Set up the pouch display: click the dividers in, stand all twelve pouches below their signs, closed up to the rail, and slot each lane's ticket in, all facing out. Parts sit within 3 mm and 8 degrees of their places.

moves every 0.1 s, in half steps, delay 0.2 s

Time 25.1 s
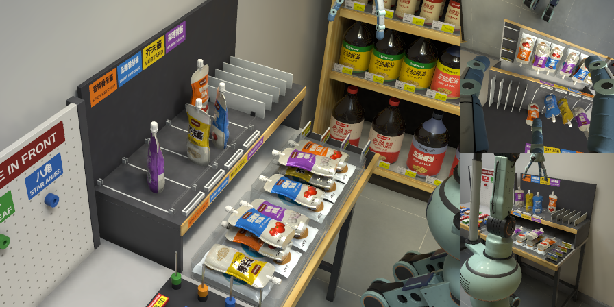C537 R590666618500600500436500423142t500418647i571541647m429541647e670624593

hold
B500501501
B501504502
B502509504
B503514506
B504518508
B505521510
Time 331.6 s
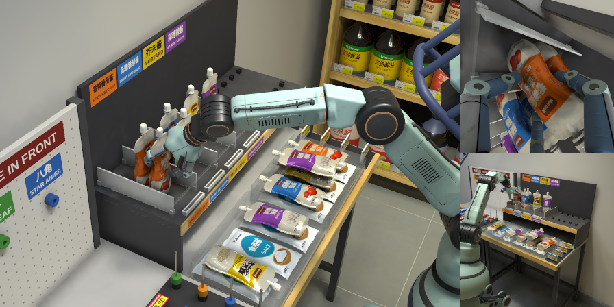C537 R467736554448578534435438544055t500464647i531517646m469518647e585682531

hold
Ri498500500
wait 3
R499500502498500496500t500502500i497499501m504499500
R497498500496500495500t500503499i497498500m505498499
R496498499496500495500t500505499i494497499m507496498
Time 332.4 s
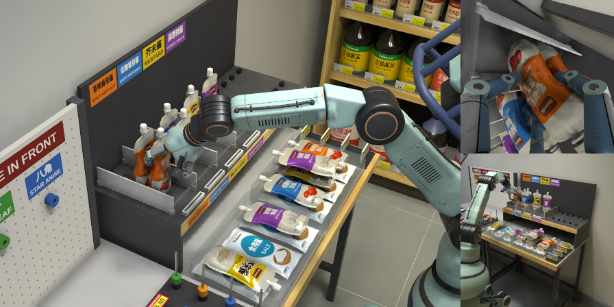C537 R467736554449579534435438544055t500464647i531518646m469517647e585682531

R497496500498500496500t500505500i495497500m505497500
R497496500498500496500i495498500
R498496499496500495500t500501500i496499499m504499499
R497498500496500495500t500504499i492497498m509496498
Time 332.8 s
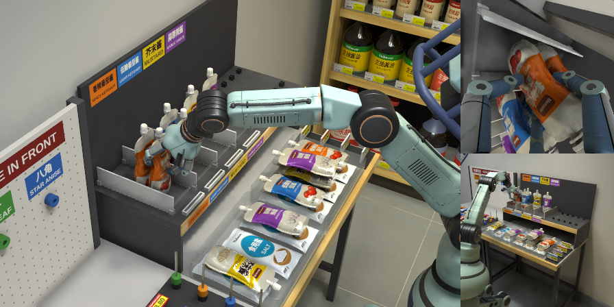C537 R466736554452581533433442545048t500470646i529515647m471515647e583685532

R497498500498500496500t500501500i496499499m504499499
R498494499t500504499i493497498m508497498
R500490497498500499500t500501501i496499500m501501500
R501488498t500501500i495499499m506498499
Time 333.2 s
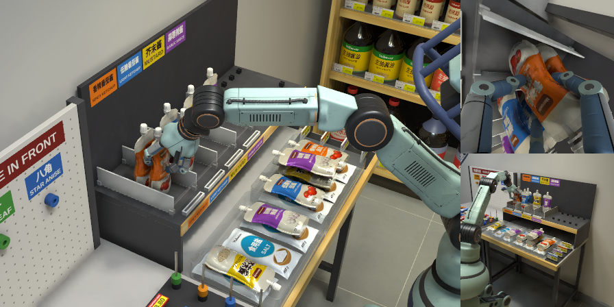C537 R466735554455584531431445547043t500472646i527514647m472514647e581687532

R501486498t500503499i493498498m508497498
R502486497i492498498
R504490495t500504499m508497498
R502492497m507498498
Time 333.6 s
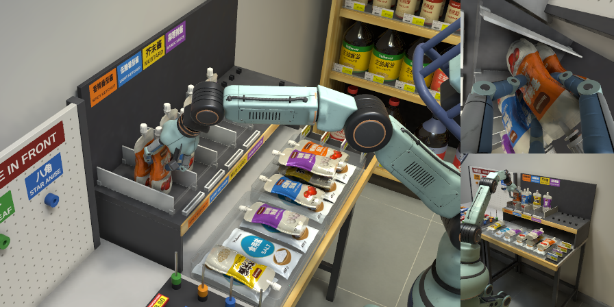C537 R466733553455584530430446547040t500474646i526512646m474513647e580688532

hold
Ri494498498m507498498
Rt500504499
hold
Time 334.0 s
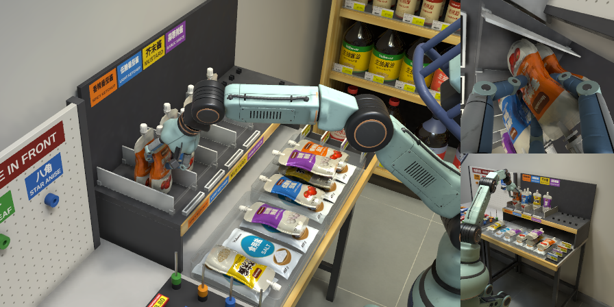C537 R466732553455584530430446547038t500475646i524512646m475512647e581688531

Ri493498498
hold
Rt500503499i494499498m506499498
Rt500502500i495499499
Rm505499499
Ri496500499
Rt500502499m504500499
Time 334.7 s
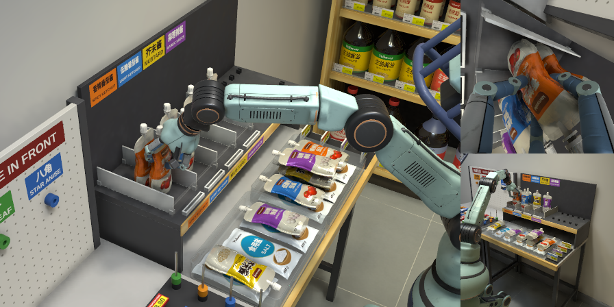C537 R466732553455584530430446547037t500475646i524512646m476512646e581688531

Ri496500499
Rm504500499
Ri497500499
Rt500501500m504500499
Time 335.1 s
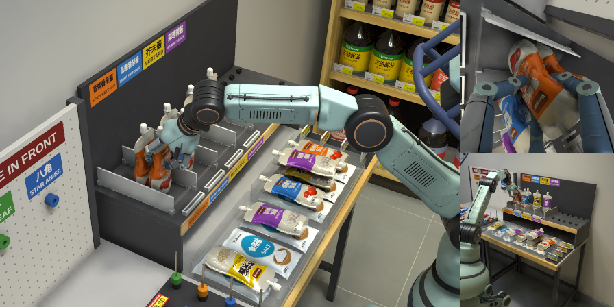C537 R466732553455584530430446547038t500475647i525513647m475512647e581688531

hold
hold
hold
hold
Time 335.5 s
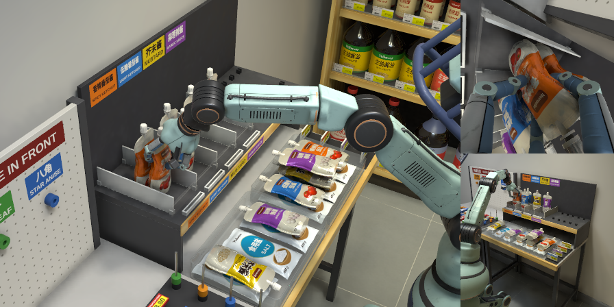C537 R466732553455584530430446547039t500474647i525513647m475513647e581688531

hold
R501500498m503500499
R502500497
R505502496
R504506498
R501508498
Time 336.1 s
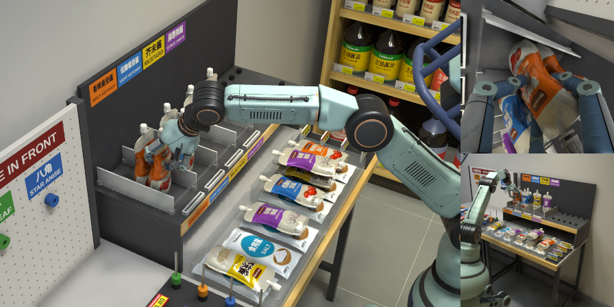C537 R466732552455584530430446547039t500474647i525513647m474513647e581687531

R500506500
R500504500
hold
hold
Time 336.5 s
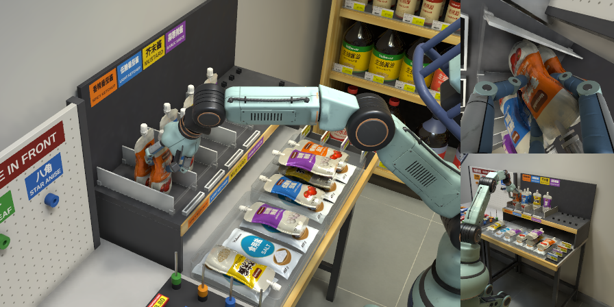C537 R467734552455584530430446547039t500475647i525513647m474513647e581687531

Ri497499500
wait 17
R500496500
R500492500
R503490500
R503490500500498500500
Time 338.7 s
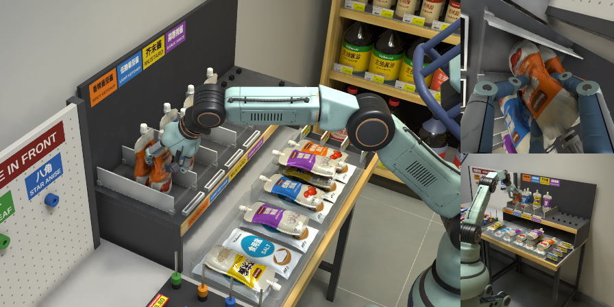C537 R467734552455584530430446547039t500475647i525513647m474513647e581687531

R503496500
R503504500502498501500
R503506500
R503506500
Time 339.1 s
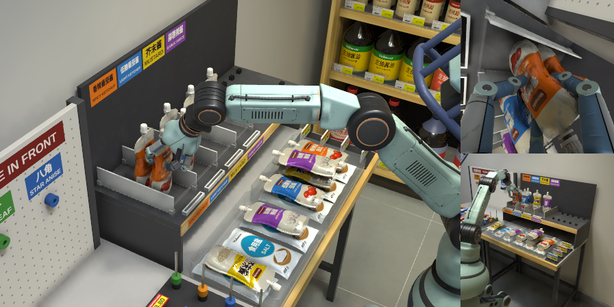C537 R467733552455584530430446546039t500475647i525513647m474513647e582686531

hold
R500502500
hold
hold
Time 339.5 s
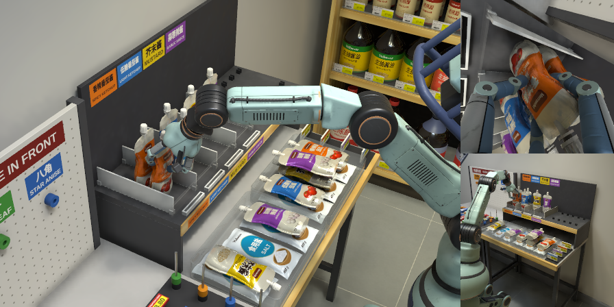C537 R467734552454584530430445546039t500475646i525514647m475513647e582685531

hold
hold
hold
Ri497499499
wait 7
R500502500t500499500
Rt500497500i499500499m501500500
Rt500495500i501502499m499502500
Rt500495500i502502499
hold
hold
Rt500496500i502502500m498502499
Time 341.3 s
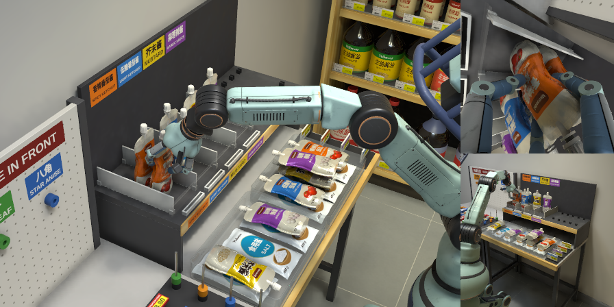C537 R467734552454584530430445546045t500471646i527515647m473515647e582685531

hold
Rm498502499
hold
R501500498t500497500i503502500m497502500
hold
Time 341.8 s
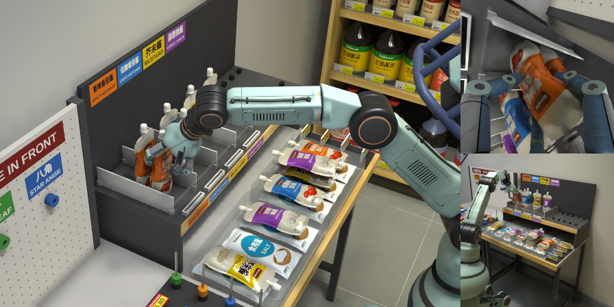C537 R467734552454584530430445546052t500466647i530517647m470517647e582685531

R501500498t500495500i506504500m495503500
Rm496503499
R503502500t500495500i507504499m494504499
R504502498t500496500m495503499
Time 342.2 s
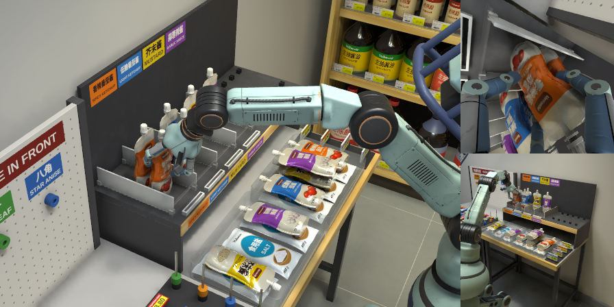C537 R468735552454584530430445546063t500462647i535520647m465520646e583685531

Rt500494500i506504499m493504500
R502504497t500496500i501501500m498501500
R501506498t500495500i502501501m498501501
R501506498t500496500
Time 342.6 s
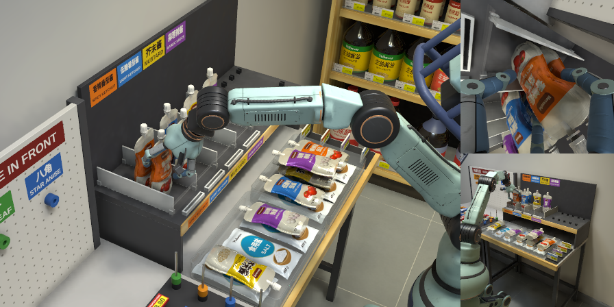C537 R468735551454584530430445546077t500456647i541524646m459524646e583685531

R503506500t500494500i503502501m497501501
R502506497i502501500
R502504497t500494500i504502500m496502500
R502504497t500496500
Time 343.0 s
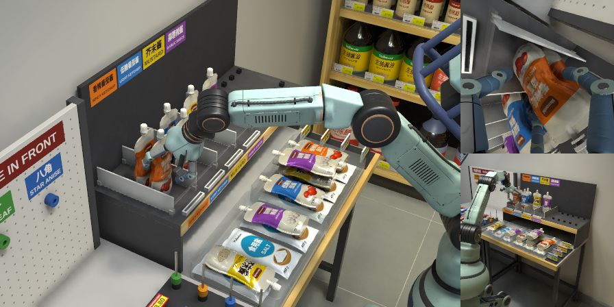C537 R469736551454584530430445546084t500450647i543525647m457525647e584684531

R501506498t500495500i505503500m495503500
R501506498
R504506498t500496500i504502500m496502500
R504504498
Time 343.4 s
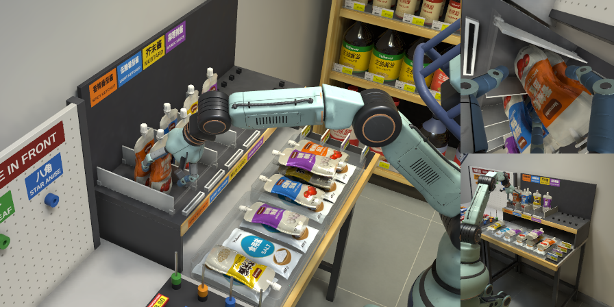C537 R469737551454584530430445546094t500445647i547527647m452527647e584684531

R506504495
R515502489m499501500
R524496483
R532490479
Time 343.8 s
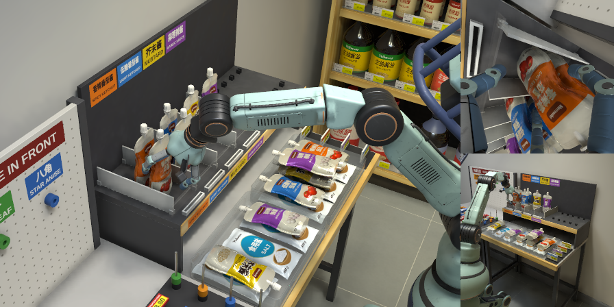C537 R470738550454584530430445546100t500442647i550529647m450529647e585683531

R532486479498500499500
R528486481
R521490485
hold
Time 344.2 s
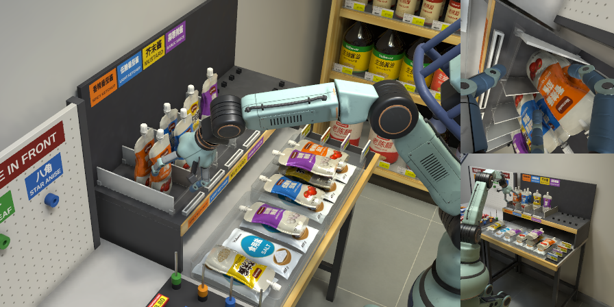C537 R477736546454584530430445546100t500442647i550529647m449529647e591677530

hold
hold
hold
hold
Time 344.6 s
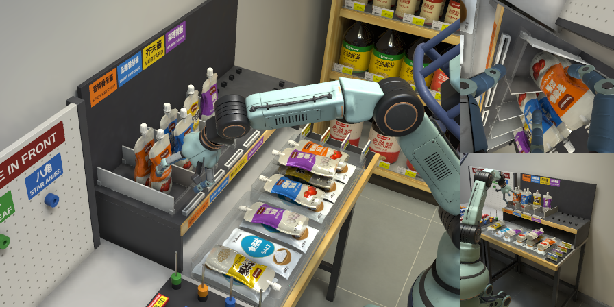C537 R479735544454584530430446546100t500442647i550529647m449529647e593675530

R509502491501492496500
R517506483500482490500
R528510471500468483500
R541516460500456476500
R550518452499446470500
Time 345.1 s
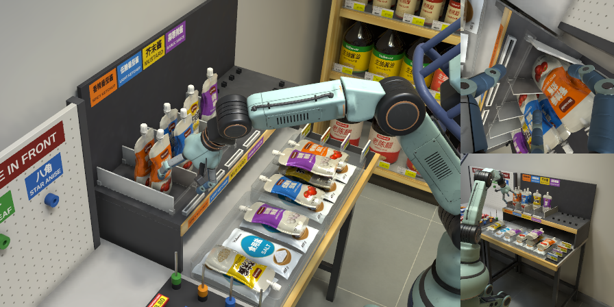C537 R480736542455585527425448541100t500442647i550529647m449529647e594674530

R552518449498442469500
R551520446497440466500
R553522444499440464500
R550520447499442467500
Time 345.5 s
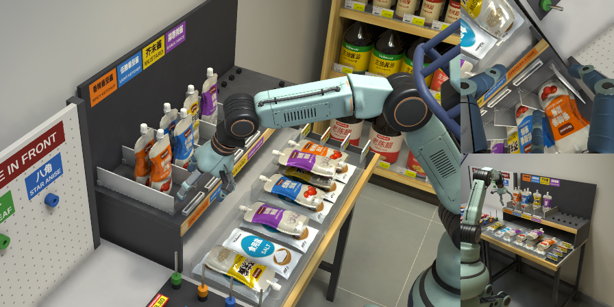C537 R491740532466593512407465509100t500442647i550529647m449529647e598672530

R549520449498446469500
R543518457498454472500
R533514465499462477500
R523508475499472484500
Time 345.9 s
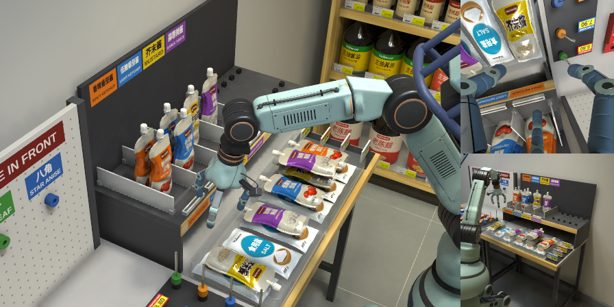C537 R503744521487599502406488467100t500442647i550529647m449529647e596673528

R516506484500484490500
R507504493499492494500
R501502498500498497500
hold
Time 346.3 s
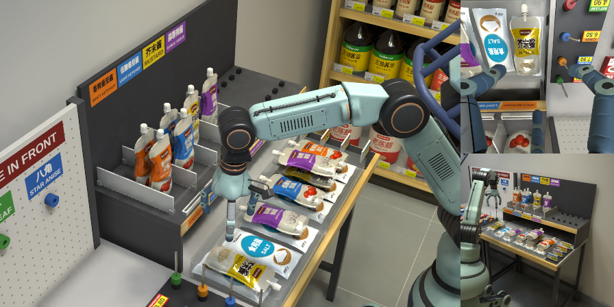C537 R509746515499600500415499447100t500442647i550529647m449529647e595674526

hold
hold
B500495500
B500487500
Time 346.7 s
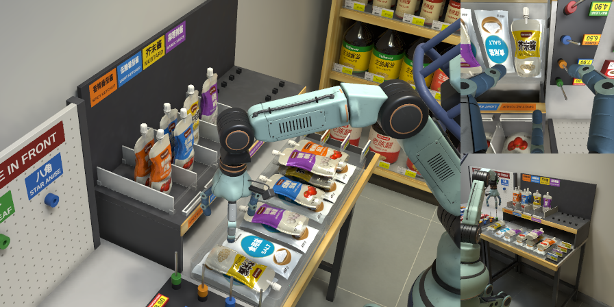C537 R509747515500600500415500447100t500442647i550529647m449529647e594674526

B499482500
B499482500
B500487500
hold
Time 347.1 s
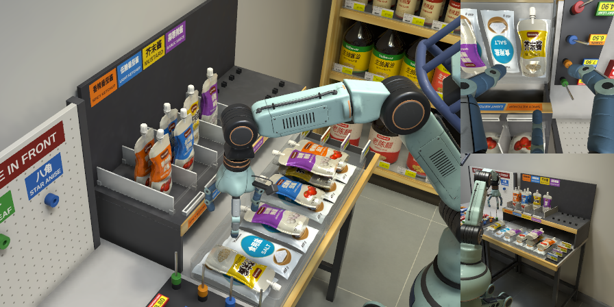C537 R511747519500600500415500447100t500442647i550529647m449529647e596674530

hold
hold
hold
hold
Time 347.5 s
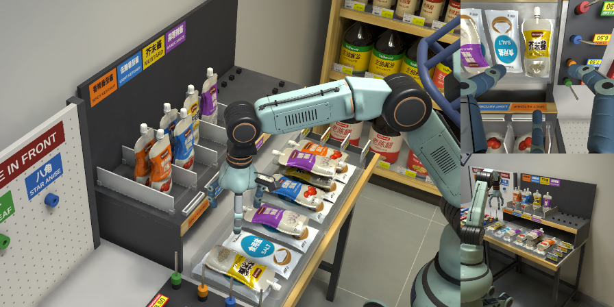C537 R512747521500600500415500447100t500442647i550529647m449529647e598674533

hold
R500504500503492500500
R501508498507482500500
R502516497514468501500
